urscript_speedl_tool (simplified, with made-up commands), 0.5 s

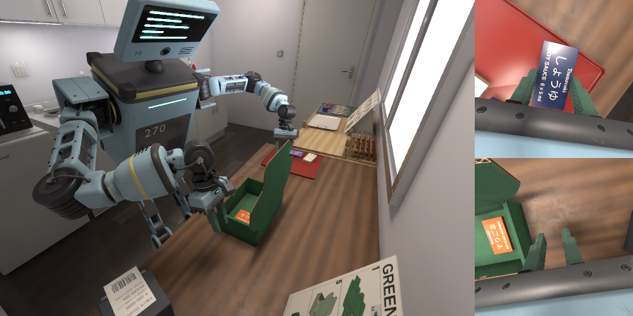R -46 448 425, 23 96 -13, -50 0 -86, 26. L 238 517 978, -6 95 -31, -99 -1 16, 51. Base. Camera 586, 0 49 87, 100 0 0

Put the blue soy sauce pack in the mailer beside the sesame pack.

right: speedl(in_tool([0.000, 0.000, 0.000, 0.00, 0.00, 0.00]), a=5)
right: rq_move(196)
left: speedl(in_tool([0.235, 0.062, 0.007, 0.26, -0.11, -0.98]), a=5)
left: rq_move(160)
set_base([0.000, 0.000, 0.000])
